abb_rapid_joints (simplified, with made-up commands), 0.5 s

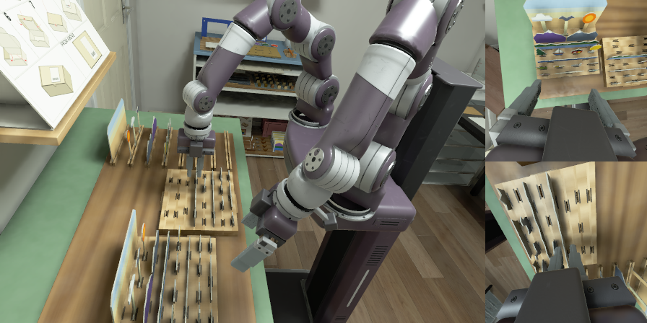R joints -28 25 23 97 0 35 -63, 408 -2 112, 1 0 -100, 100 2 1, 16. L joints 47 -13 27 134 54 29 -108, 302 318 204, 44 -11 -89, -24 -97 0, 94. Torso joints 711. Base. Camera 399 721 675, -13 -80 -58, -99 7 13
T_ROB_R: MoveAbsJ [-28.2,25.1,23.3,96.7,-0.3,34.6,-62.7], v10, fine, tool0;
T_ROB_R: g_MoveTo 15.6;
T_ROB_L: MoveAbsJ [46.9,-12.9,26.8,134.0,54.0,29.2,-108.4], v10, fine, tool0;
T_ROB_L: g_MoveTo 94.0;
Set_torso [711.2];
Set_base [0.0,0.0,0.0];

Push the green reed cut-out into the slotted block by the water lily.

T_ROB_R: MoveAbsJ [-10.5,25.8,21.7,94.2,-0.3,38.1,-80.3], v300, fine, tool0;
Set_base [-0.1,0.0,0.0];
